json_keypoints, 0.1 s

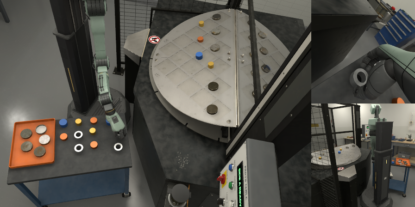R 421 -393 754, 0 0 -100, 83 -56 0, 58, tips 19 17 149, 30 95 150, 8 95 150, -13 48 80. Base. Camera 842 -1142 2292, -15 56 -81, 92 39 9
{"arm": {"points": [421.7, -392.9, 874.1, 388.9, -370.6, 754.2, 454.0, -414.4, 754.0], "thumb": [19.3, 17.2, 148.5], "index": [30.5, 94.8, 150.0], "middle": [8.2, 94.7, 149.9], "ring": [-13.4, 48.5, 79.7]}, "base": [0.0, 0.0, 0.000]}

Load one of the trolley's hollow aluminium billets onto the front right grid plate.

{"arm": {"points": [421.5, -392.6, 865.0, 392.2, -372.9, 745.0, 450.9, -412.4, 745.0], "thumb": [19.3, 21.2, 148.5], "index": [30.4, 89.9, 150.0], "middle": [8.2, 89.7, 149.9], "ring": [-13.4, 48.5, 79.8]}, "base": [0.1, 0.1, 0.000]}
